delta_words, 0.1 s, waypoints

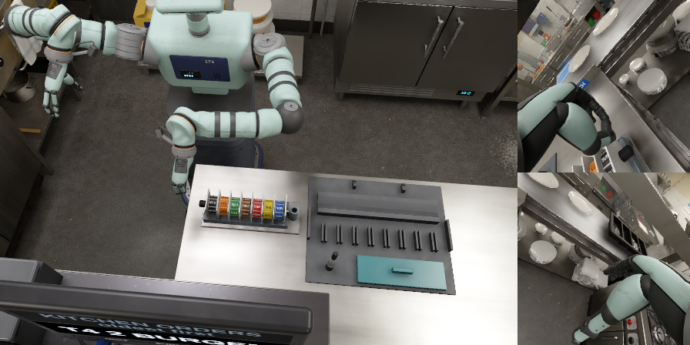R -510 887 730, 0 100 0, -45 0 -89, 81, tips 13 -10 103, 18 89 104, 3 90 105. L -217 1082 573, 0 100 0, 8 0 100, 0, tips 15 -33 90, 16 -43 91, 6 -37 57. Base. Camera 1249, 0 87 50, 100 0 0

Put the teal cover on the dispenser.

R right 2 near 2 L right 2 down 1 near 1 open 1t500499499i501502499m500500500 B539559501
